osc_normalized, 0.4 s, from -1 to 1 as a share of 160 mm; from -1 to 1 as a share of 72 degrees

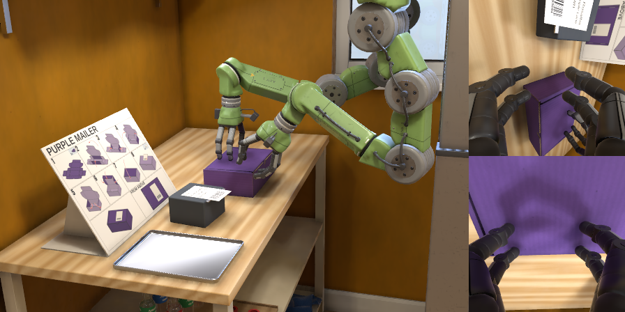R 561 -52 94, 5 1 -100, -3 100 1, 81, tips 19 -48 147, 18 49 147, -18 47 147, -18 -47 147. L 419 153 127, 61 0 -79, 79 1 61, 44, tips 19 30 147, 18 -30 147, -18 -30 147, -18 30 147. Base. Camera -104 1612 656, 35 -89 -31, -93 -35 -4

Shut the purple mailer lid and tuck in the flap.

[-0.025, -0.004, -0.021, 0.000, 0.000, 0.000, -0.28, 0.000, 0.000, 0.000, 0.000, 0.000, 0.000, 0.000, 0.000, 0.000, 0.000, 0.000, 0.000, 0.166, 0.544, -0.030, 0.002, 0.142, -0.065, 0.31, 0.000, 0.000, 0.000, 0.000, 0.000, 0.000, 0.000, 0.000, 0.000, 0.000, 0.000, 0.000, 0.000, 0.000, 0.000]
